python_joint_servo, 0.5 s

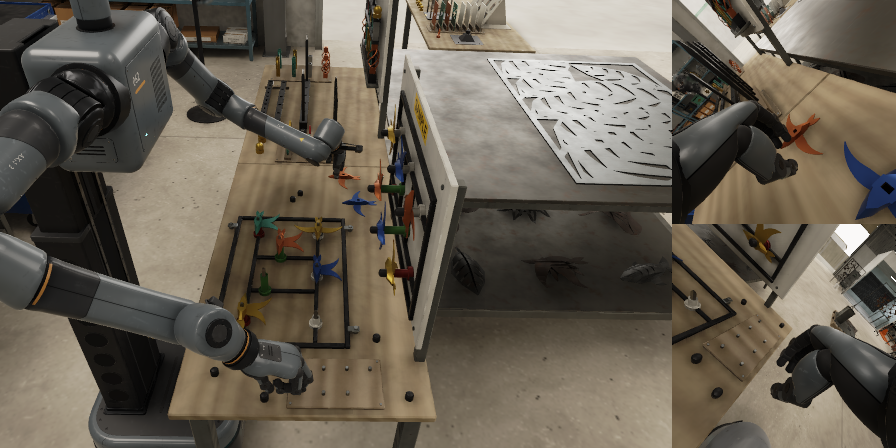R joints -31 90 -16 115 32 -13 47, 421 -442 131, 2 0 -100, 99 17 2, 26, tips 16 25 124, 25 68 125, 6 68 124, -13 40 66. L joints 15 37 -34 83 3 -92 111, 533 402 63, 0 4 -100, -15 -99 -4, 28, tips 17 -25 123, 26 -69 125, 6 -69 125, -13 -40 67. Torso joints 774. Base. Camera 485 -966 913, 3 79 -62, 100 -1 4
right.servo_j([-0.537, 1.574, -0.287, 2.001, 0.560, -0.232, 0.823])
right.gripper.move(0.026)
right.move_thumb(0.016, 0.025, 0.124)
right.move_index(0.025, 0.068, 0.125)
right.move_middle(0.006, 0.068, 0.124)
right.move_ring(-0.013, 0.040, 0.066)
left.servo_j([0.255, 0.651, -0.585, 1.456, 0.054, -1.598, 1.939])
left.gripper.move(0.028)
left.move_thumb(0.017, -0.025, 0.123)
left.move_index(0.026, -0.069, 0.125)
left.move_middle(0.006, -0.069, 0.125)
left.move_ring(-0.013, -0.040, 0.067)
torso.move(0.774)
base.move(0.000, 0.000, 0.000)

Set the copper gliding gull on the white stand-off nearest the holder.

right.servo_j([-0.540, 1.574, -0.285, 2.001, 0.559, -0.231, 0.824])
right.gripper.move(0.027)
right.move_index(0.026, 0.067, 0.125)
left.servo_j([0.360, 0.615, -0.555, 1.164, 0.087, -1.492, 1.969])
left.move_thumb(0.017, -0.024, 0.123)
left.move_index(0.026, -0.070, 0.125)
